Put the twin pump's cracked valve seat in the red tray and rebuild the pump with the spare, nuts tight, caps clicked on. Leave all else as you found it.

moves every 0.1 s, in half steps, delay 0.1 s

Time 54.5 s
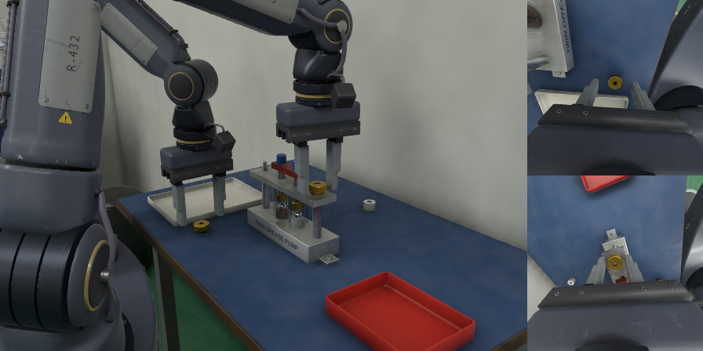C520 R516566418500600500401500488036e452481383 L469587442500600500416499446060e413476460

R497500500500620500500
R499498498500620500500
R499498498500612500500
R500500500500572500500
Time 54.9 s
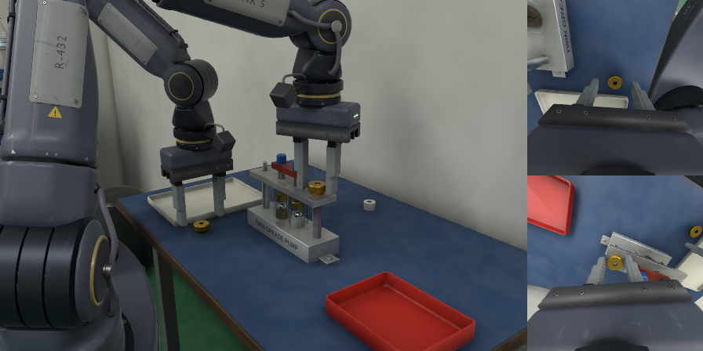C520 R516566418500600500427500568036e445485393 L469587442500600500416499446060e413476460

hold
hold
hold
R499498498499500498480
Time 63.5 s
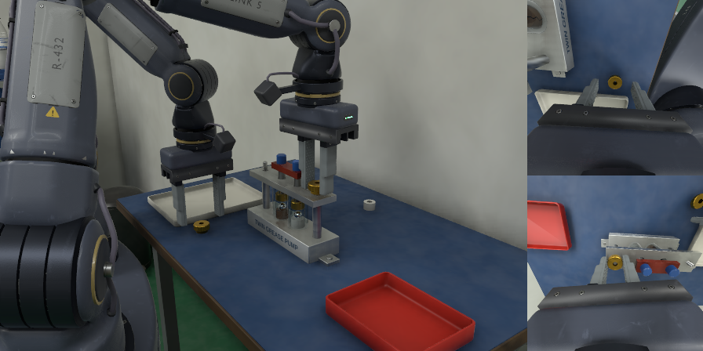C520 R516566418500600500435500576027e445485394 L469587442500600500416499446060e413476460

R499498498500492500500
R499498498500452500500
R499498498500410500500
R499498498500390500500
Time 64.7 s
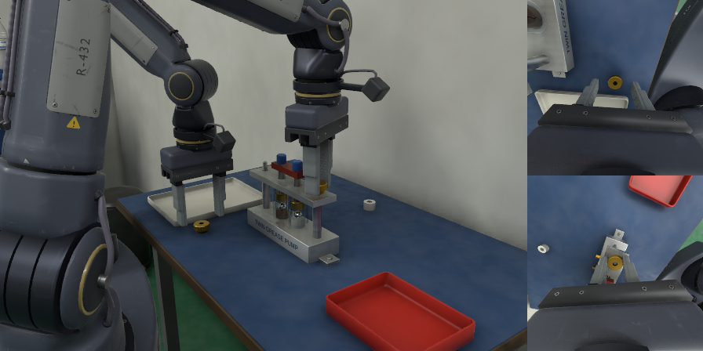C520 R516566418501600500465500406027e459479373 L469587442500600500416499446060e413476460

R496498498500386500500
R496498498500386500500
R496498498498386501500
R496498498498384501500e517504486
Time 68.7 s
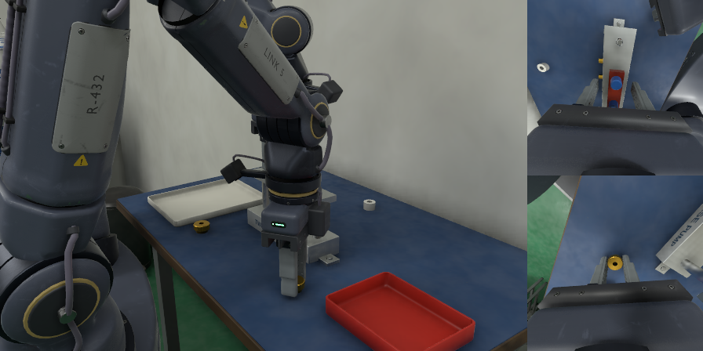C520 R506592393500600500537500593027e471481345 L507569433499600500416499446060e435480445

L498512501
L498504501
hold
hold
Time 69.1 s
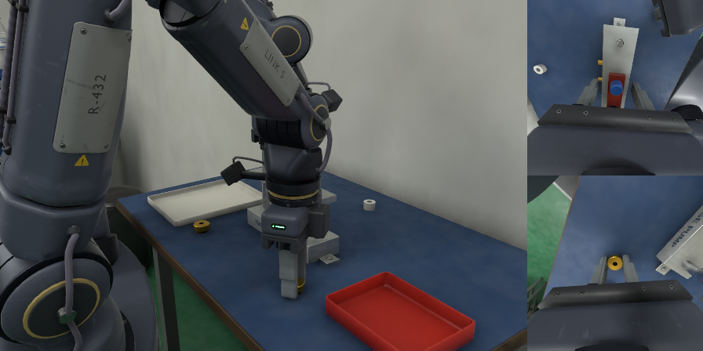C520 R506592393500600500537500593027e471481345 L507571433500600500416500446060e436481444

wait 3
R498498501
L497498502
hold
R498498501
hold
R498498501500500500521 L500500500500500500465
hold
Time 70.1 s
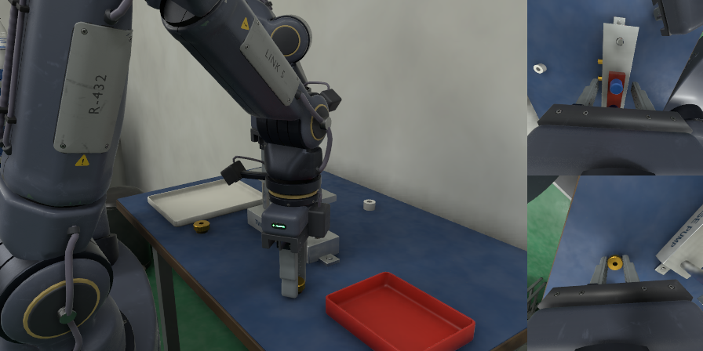C520 R506592393500600500537500593027e471482345 L507571434500600500416500446060e436481445

hold
L497498500
hold
hold
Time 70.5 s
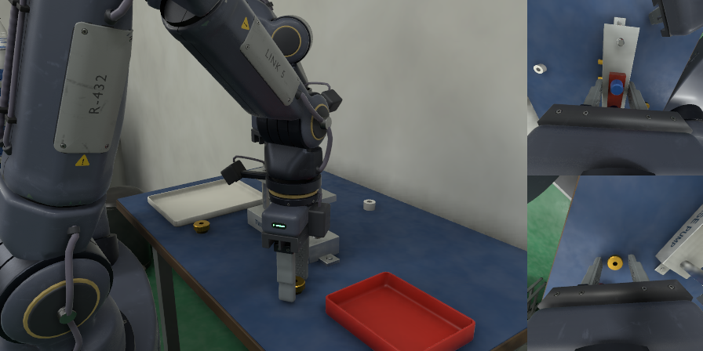C520 R506592393500600500537500593048e471482345 L507571433499600500416499446043e436481444

L497496500
L497482500
L498468501
L498458501
L497456500e484496499
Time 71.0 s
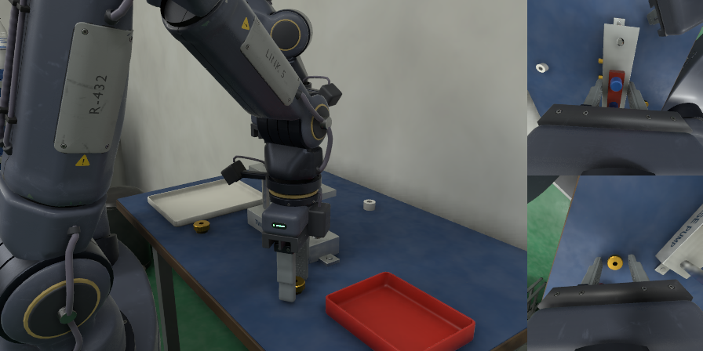C520 R506592393500600500537500593048e471482345 L507567434499600500416499446043e434480446

L497454500
R497496500 L497454500
R498482501 L494450509
R498460504499504498500 L484448519
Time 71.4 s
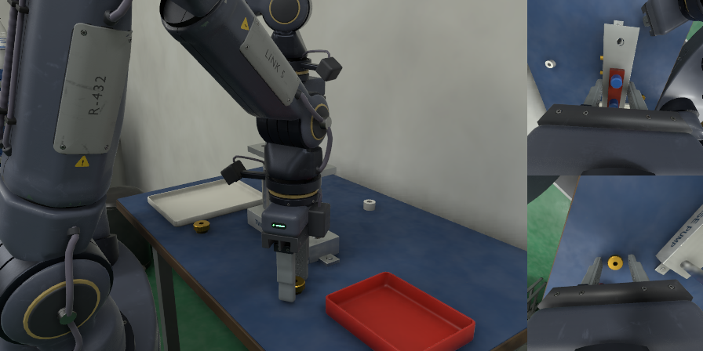C520 R506591393500600500537500593048e470481345 L506558434499600500416499446043e431479446

R497434512499512498500 L464454546
R496418525500522500500 L445462571500502497500
R496416550500530500500 L433472585
R496426570500534500500 L431484586500500500500
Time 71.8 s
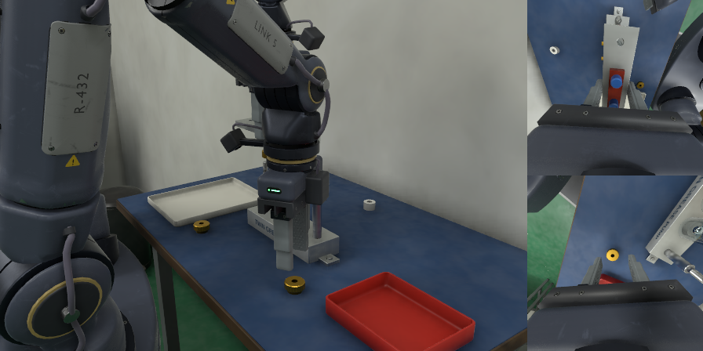C520 R506576397500600500548500588048e465480342 L498549445501600500415501447043e419477458

R496442587500536500500e512496551 L434492589
R494456598500538500500 L430498592
R495472602500538500500 L431502589
R495486602500536500500 L433504585
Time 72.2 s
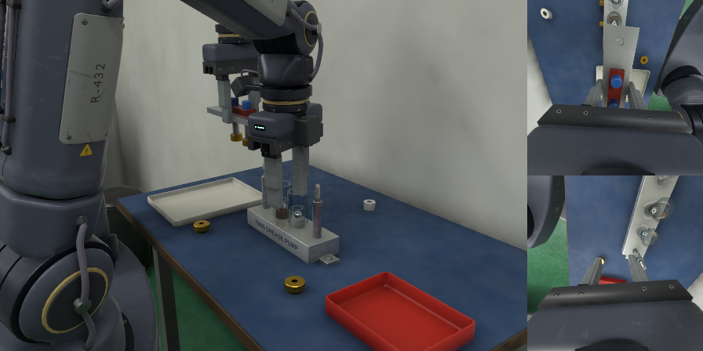C520 R505565416500600500569500572048e468480355 L483548464501600500415500447043e404478472

R493502601500532500500 L444506572
R495516590502526499500 L458506552
R498530558503516500500 L477502526
R499540526503508500500
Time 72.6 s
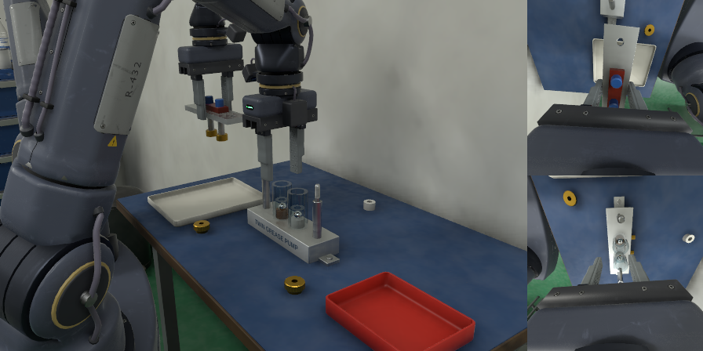C520 R504566437500600499583500555048e473483371 L473550478500600499416500446043e394482479

R500536503
R499528496
R499518496500500500500 L499496498
R499512498
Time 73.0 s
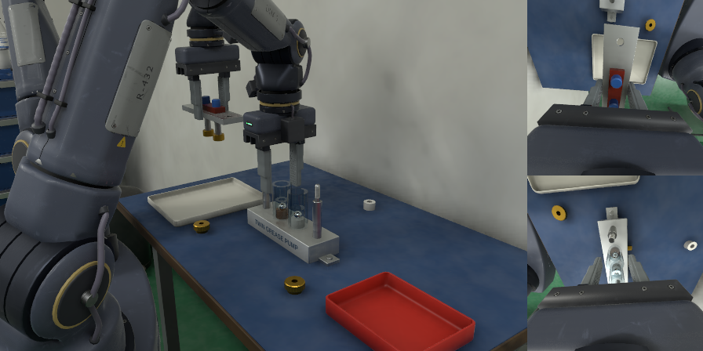C520 R504574439500600500585500553048e474484373 L472550479500600500415500447043e394482479

R499506498
hold
hold
hold
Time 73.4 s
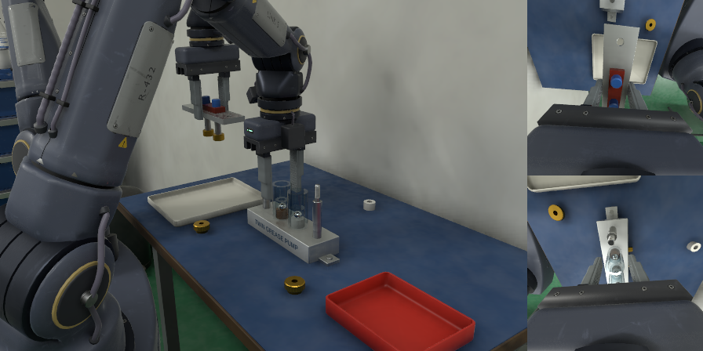C520 R504575439500600500585500553048e474484373 L472550479500600500416500447043e394482479

hold
hold
R499498496 L499496496
hold
L499496496
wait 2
R499498498500500500480
hold
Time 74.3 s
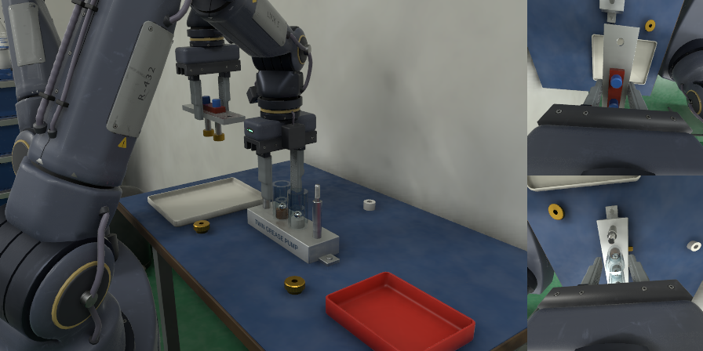C520 R504575438500600500585500553048e474484373 L472550478500600500415500447043e395481479

hold
hold
hold
hold
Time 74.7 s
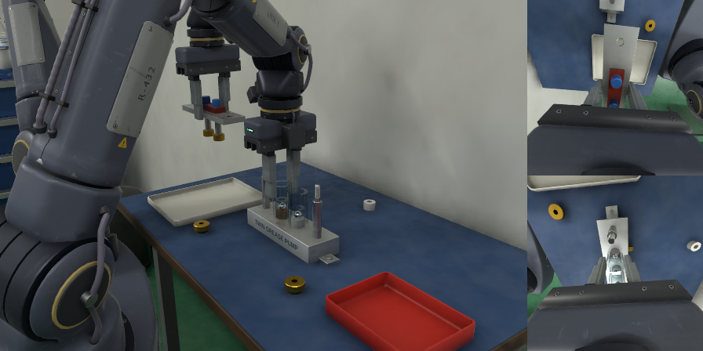C520 R504575438500600500585500553032e474484373 L472550478500600500415500447043e395481479

R499496498
R499482498
R499466498
R499458498
R495456496
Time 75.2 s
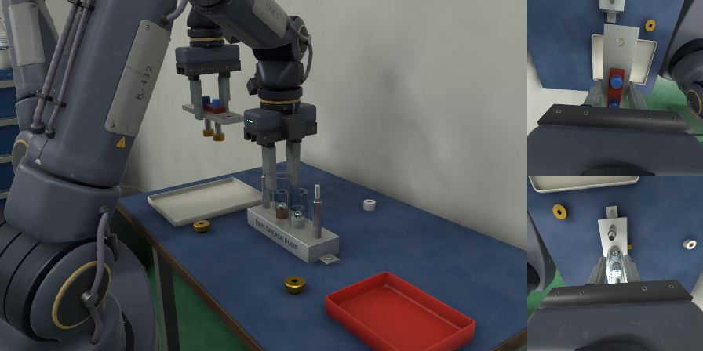C520 R504569438500600500585500553032e473483371 L472550478500600500415500447043e395482479

R482460488
R466468477
R444490464
R427514454
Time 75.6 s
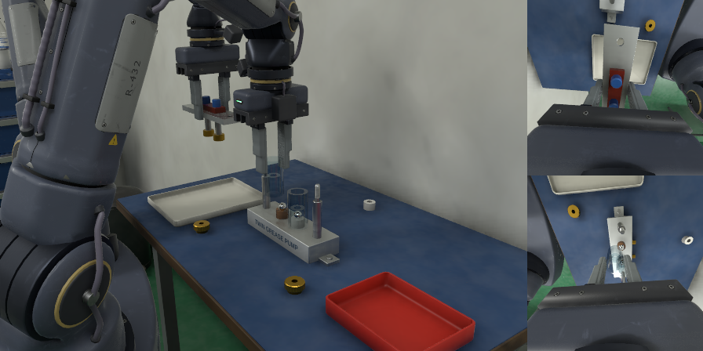C520 R497563434500600500585500553032e469481365 L472550478500600500415500447043e395481479

R427542454
R440562461
R465562476
R481554487
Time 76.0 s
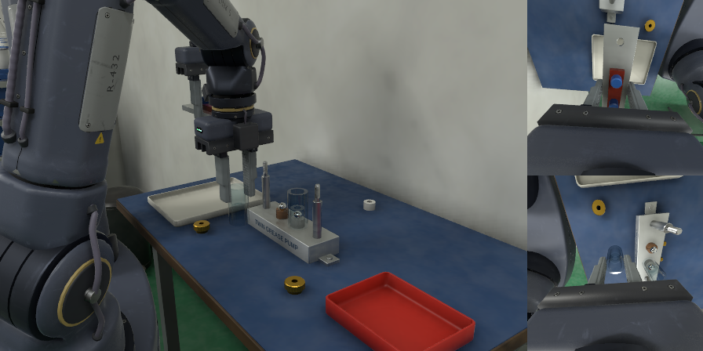C520 R485575426500600500585500553032e465479360 L472550478500600500415500447043e395481479

R491542494
R496528498
R499516498
R500510497
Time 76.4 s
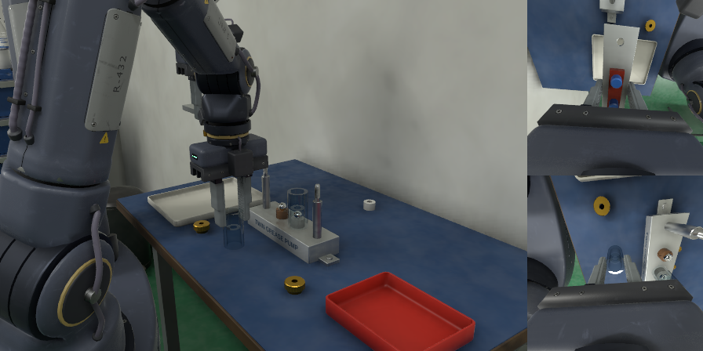C520 R484582426500600500585500553032e467480363 L472550478500600500416500447043e395481479

hold
hold
R499500498500500500512
hold
hold
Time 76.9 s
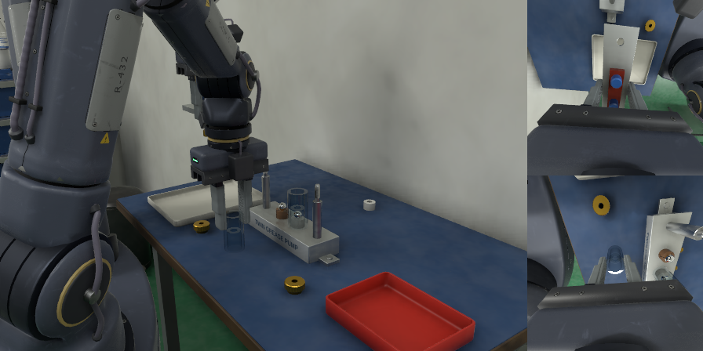C520 R484583426500600500585500553042e467480363 L472550478500600500415500447043e395481479

hold
R499496498
R499482498
R499466498e483494487
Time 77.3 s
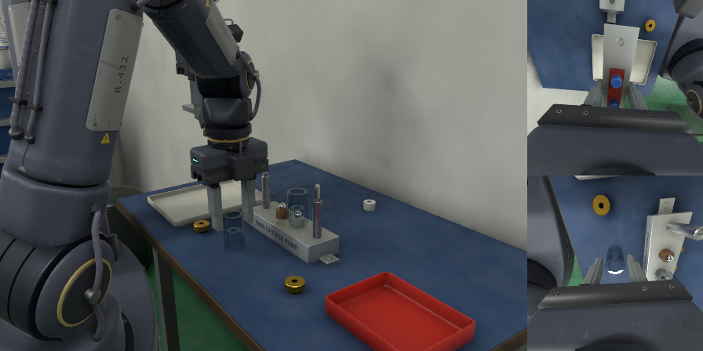C520 R484581426500600500585500553044e467480362 L472550478500600500415500447043e395481479

R500458500e484494484
R505458504
R530466518
R556476534
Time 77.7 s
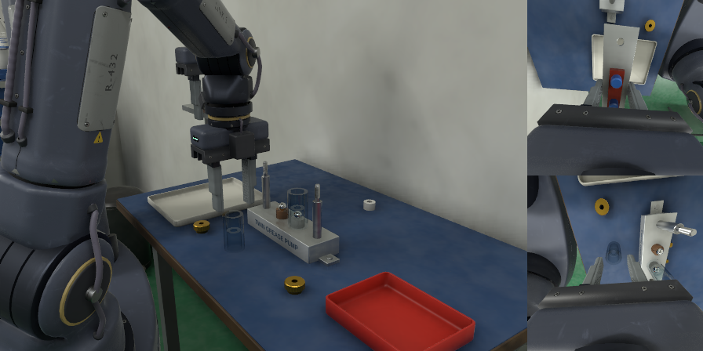C520 R487573427500600500585500553044e465479361 L472550478500600500415500447043e395482479

R573494544
R575510547
R557526535
R537534520
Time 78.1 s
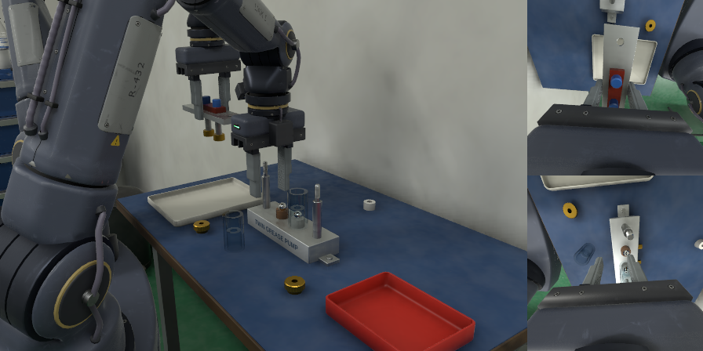C520 R501575437499600499585501553044e473484372 L473550478500600500416500446043e395482479

R517532507
R504524502
R499516498
R499512498
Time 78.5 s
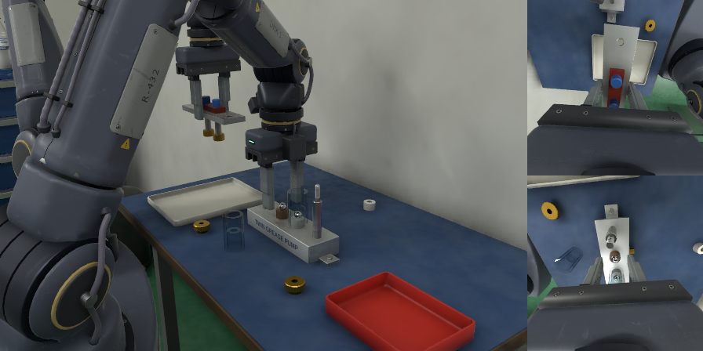C520 R504580438500600500585500553044e476485375 L472550478500600500415500447043e394482479

hold
hold
hold
R498498497502500499465
hold
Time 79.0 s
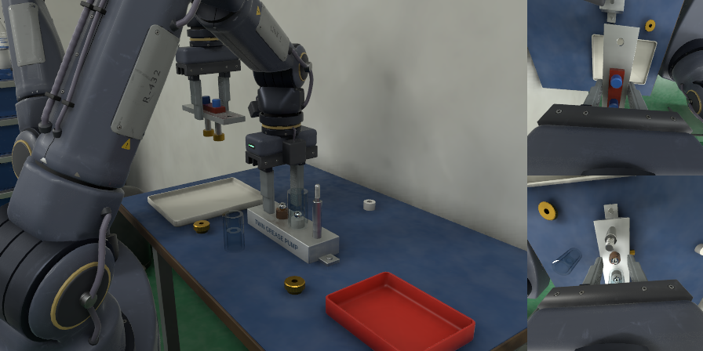C520 R504581438500600500585500553044e476486375 L472550478500600500416500447043e395482479

hold
hold
hold
hold
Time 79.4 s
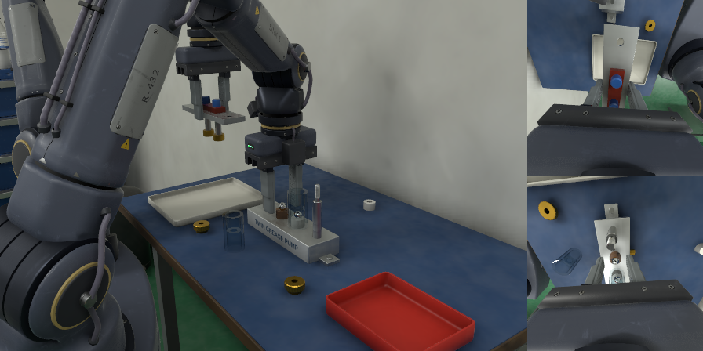C520 R504581438500600500585500553026e476485375 L472550478500600500416500447043e395482479

hold
hold
R499490498
R499474498
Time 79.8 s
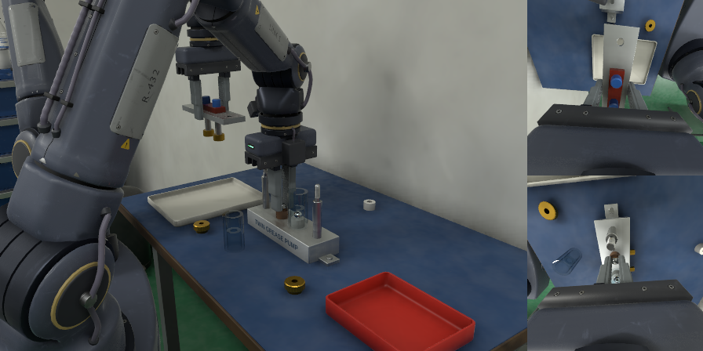C520 R504581438500600500585500553012e476485374 L472550478500600500415500447043e395482479

R512462506
R536462519
R560470533
R577480543
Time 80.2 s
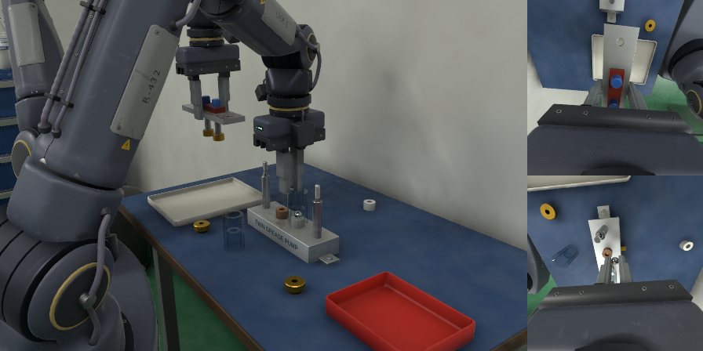C520 R511573442500600500585500553012e478487377 L472550478500600500416500447043e395482479

R588490548
R592498550
R591508548
R591516548
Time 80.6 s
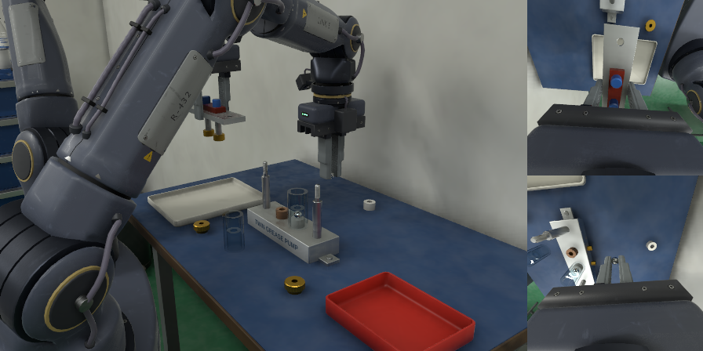C520 R531573453500600500584500553012e488499389 L472550478500600500416500447043e394482479

R580524543
R562530535
R542530521
R520526510
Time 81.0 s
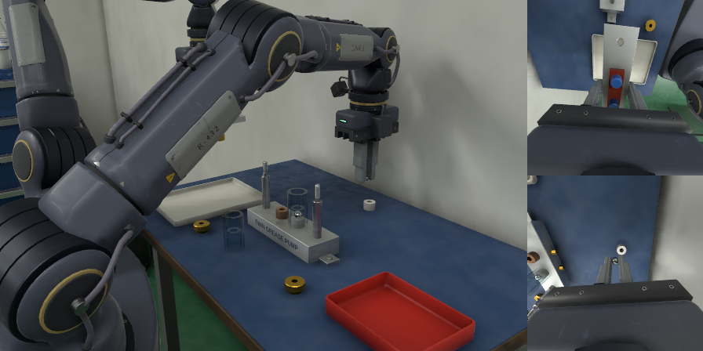C520 R545579461500600500584500554012e496514400 L472550478500600500415500447043e394482479

R507518503
R502512499
R500506497
hold
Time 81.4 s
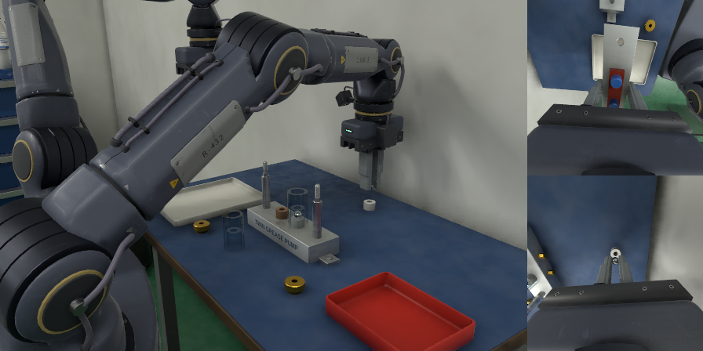C520 R546583462500600500585500553012e497516400 L472550478500600500415500447043e394482479

hold
R499510498
R499522498
R499524498
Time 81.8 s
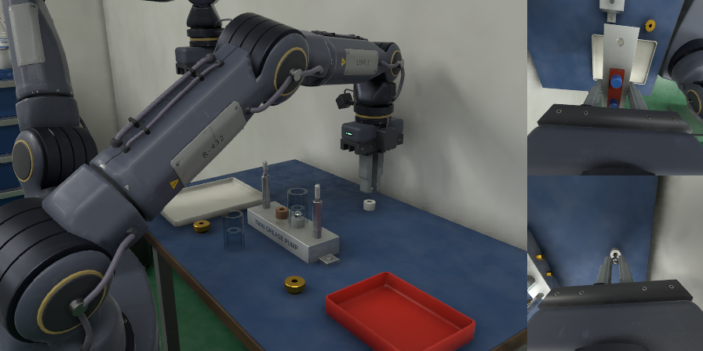C520 R546585462500600500585500553012e497516401 L472550478500600500416500447043e394482479

R499518498
R499512498
R499508498
hold
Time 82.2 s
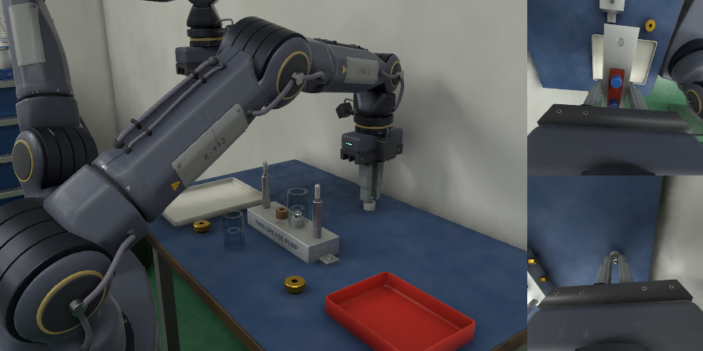C520 R546588462500600500585500553012e497517401 L472550478500600500416500447043e394482479

hold
hold
R498498497500500500524
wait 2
R499500498
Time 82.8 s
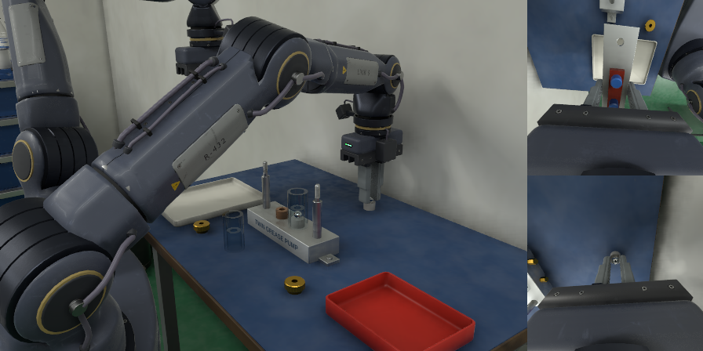C520 R546588462500600500585500553031e497517401 L472550478500600500415500447043e394482479

hold
R499498498
R499488498
R499474498
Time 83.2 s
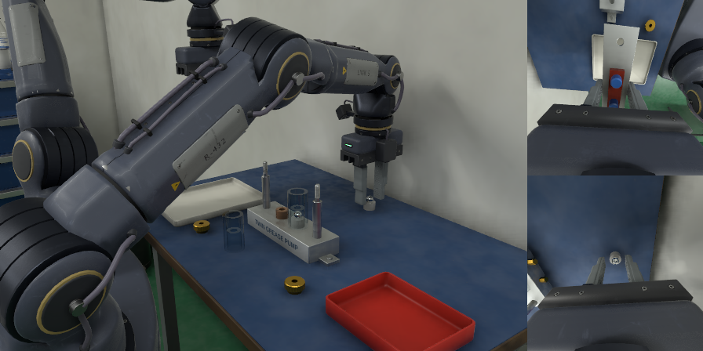C520 R546588462500600500585500553036e497517401 L472550478500600500415500447043e394482479

R494458495
R482450488
R459448477
R436458462
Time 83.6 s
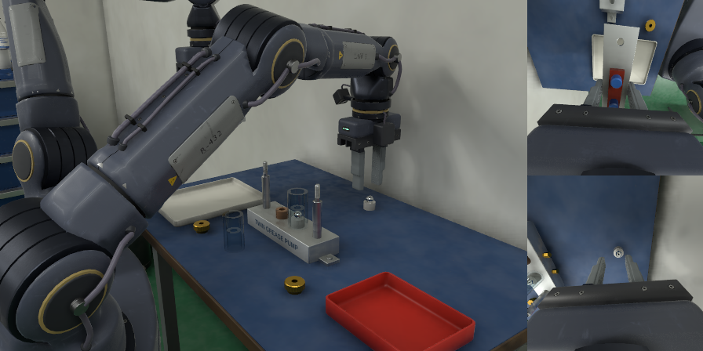C520 R542579460500600500585500553036e494510397 L472550478500600500415500447043e394482479

R417468453e452418446
R412478450
R412488450
R410496446
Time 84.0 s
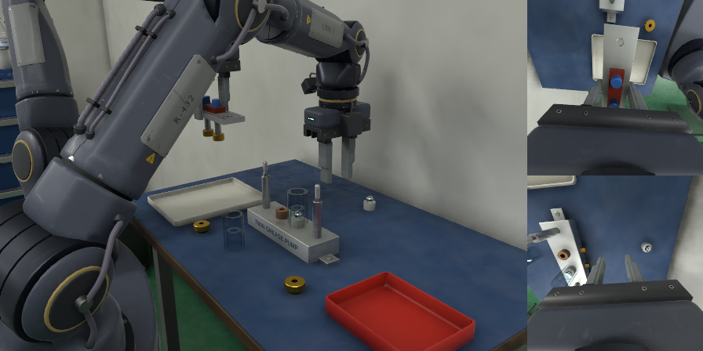C520 R524574449501600500585499553036e484494385 L472550478500600500415500447043e394482479

R411504448
R413512451
R430522461
R455532475
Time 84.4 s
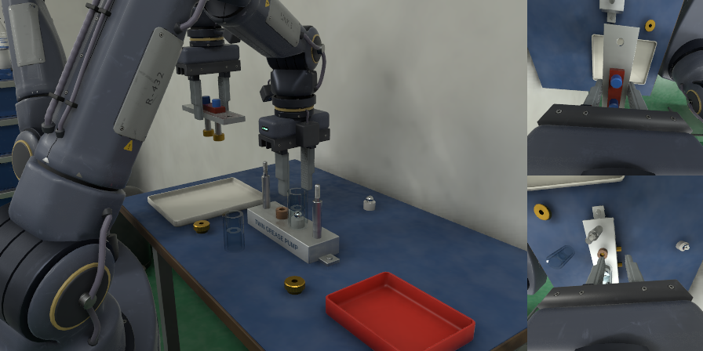C520 R506577440501600500585499553036e476485374 L472550478500600500415500447043e395482479

R479534488
R491528494
R498520497
R500514497
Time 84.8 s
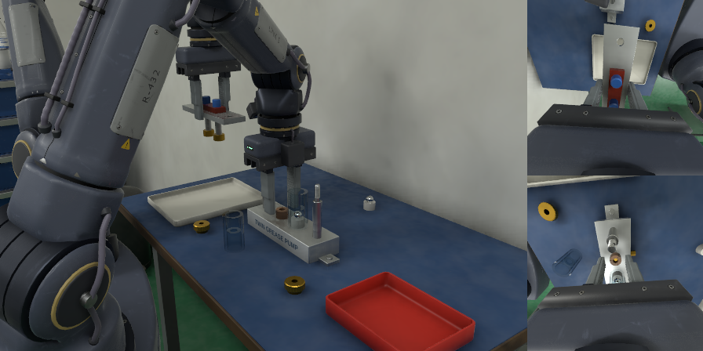C520 R503583438500600500585500553036e476486375 L472550478500600500416500447043e395482479

R500508497
hold
hold
hold
R499498498500500500481
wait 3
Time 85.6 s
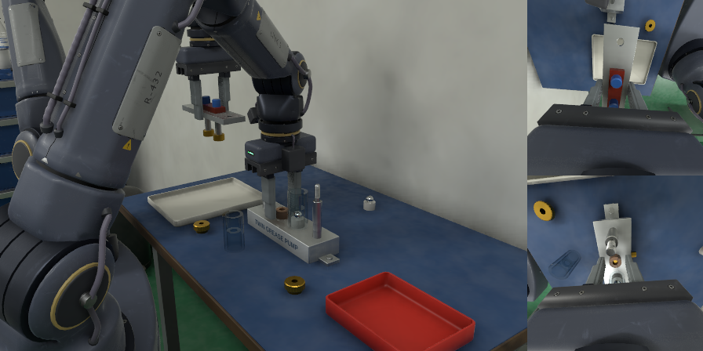C520 R504584438500600500585500553036e476486376 L472550478500600500415500447043e395482479

hold
hold
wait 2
R499490498
R499478498
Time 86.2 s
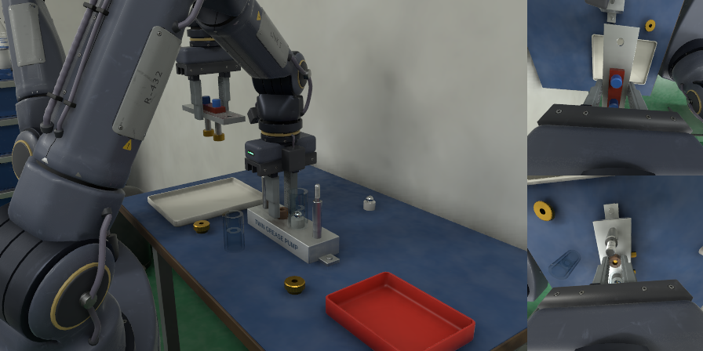C520 R504584438500600500585500553021e476486375 L472550478500600500416500447043e395482479

R497466500
R499462498
R499458498
R498456497
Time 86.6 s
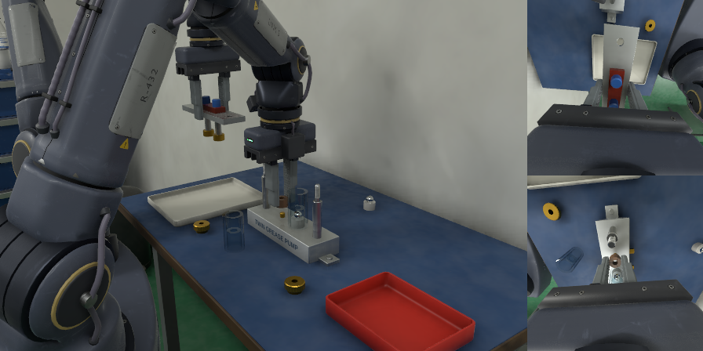C520 R504577438500600500585500553021e475484373 L472550478500600500415500447043e395482479

R504448485
R516438464
R527438441
R533450422
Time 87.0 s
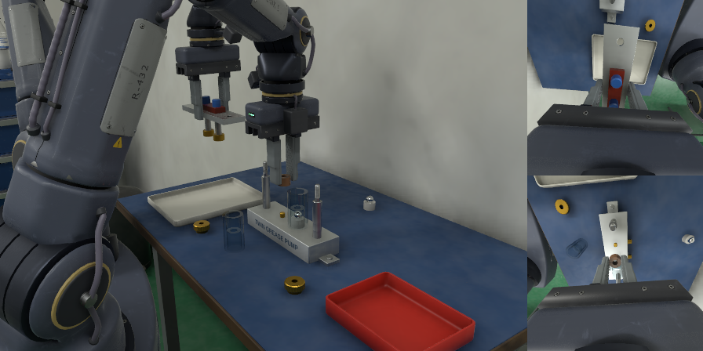C520 R506565433500600500585500553021e472482364 L472550478500600500415500447043e395482479

R539466410
R543478405
R545488404
R543496403
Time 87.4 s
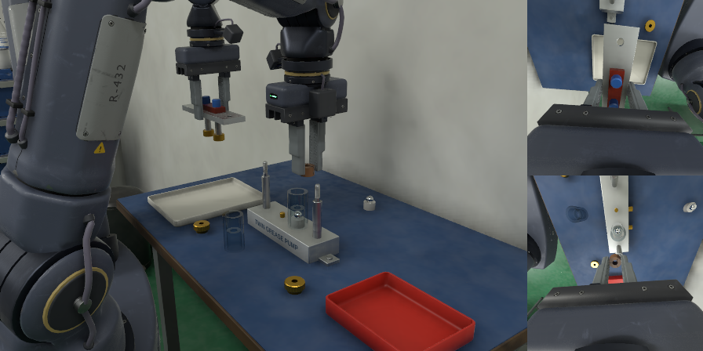C520 R515558414500600500585500553021e470481351 L472550478500600500415500447043e395482479

R541504406
R542512408
R542520408
R541530409
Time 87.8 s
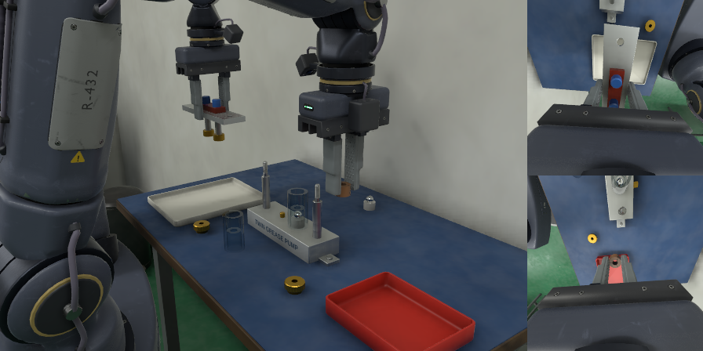C520 R525560394500600500585500553021e468481343 L472550478500600500416500447043e395482479

R539542413e503502490
R534554424
R525560443
R519560457
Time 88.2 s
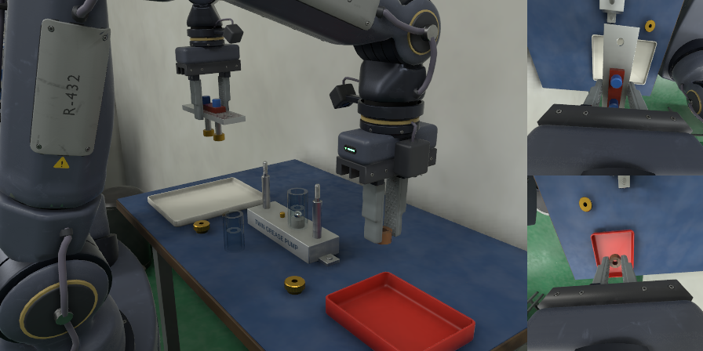C520 R533570377500600500585500553021e470482342 L472550478500600500415500447043e395482479

R509548479
R501534492
R499524496
R499514498
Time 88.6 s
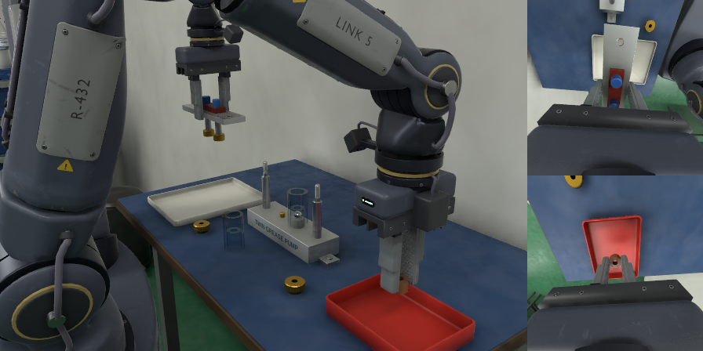C520 R535580372500600500585500553021e474483343 L472550478500600500416500447043e395482479

R497506500
hold
hold
R500498500
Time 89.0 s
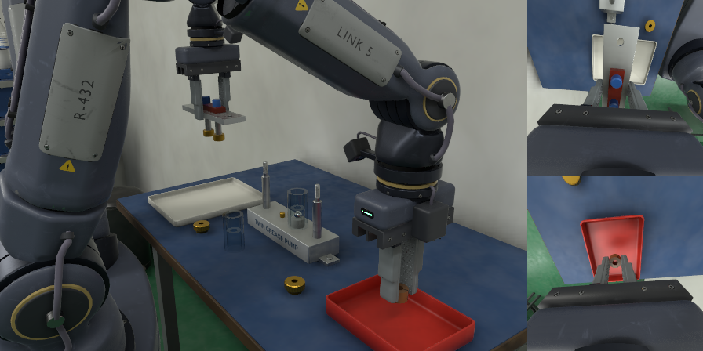C520 R535582372500600500585500553021e474483343 L472550478500600500415500447043e395482479

hold
R497510500
R497526500
R499534498
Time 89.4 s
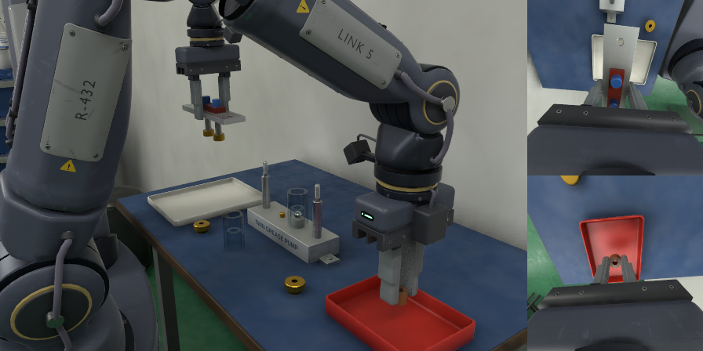C520 R535584372500600500585500553021e475484344 L472550478500600500416500447043e395482479

R499530498
R497522500
R499514498
R500508500
